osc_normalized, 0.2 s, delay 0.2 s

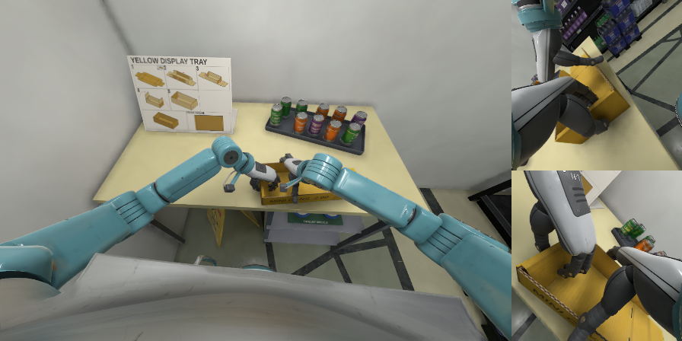R 436 -74 894, -6 4 -100, 97 25 -5, 96, tips 16 -36 106, 21 130 107, 4 130 109. L 412 9 878, 0 -1 -100, -20 98 -1, 28, tips 15 -27 123, 21 -70 124, 4 -71 124. Base. Camera 117 8 1418, 56 6 -83, 10 -99 0

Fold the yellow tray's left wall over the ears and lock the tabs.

[0.000, 0.000, 0.000, 0.000, 0.000, 0.000, -1.00, 0.000, 0.000, 0.000, 0.001, -0.002, 0.007, 0.000, 0.000, 0.000, -0.002, 0.014, 0.000, 0.000, 0.000, 0.000, 0.85, 0.006, -0.024, -0.011, 0.000, 0.017, -0.010, 0.000, 0.022, 0.001, 0.000, 0.000, 0.000]
